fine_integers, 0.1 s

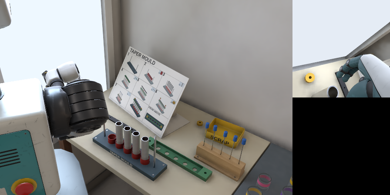R 661 -235 919, 0 1 -100, 94 -35 0, 46, tips 15 16 124, 24 77 126, 7 78 126, -10 40 66, -21 39 60. Base. Camera -556 -111 1729, 77 -30 -56, -36 -93 1
66133,-23537,91898,-25762,-17904,-63,4626,1482,1628,12421,2382,7742,12554,652,7765,12553,-957,4020,6565,-2134,3875,5982,0,0,0

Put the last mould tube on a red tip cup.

66033,-23582,90180,-25761,-17900,-53,4580,1549,1616,12492,2379,7749,12552,649,7769,12549,-960,4025,6570,-2115,3870,5986,13,-3,-1
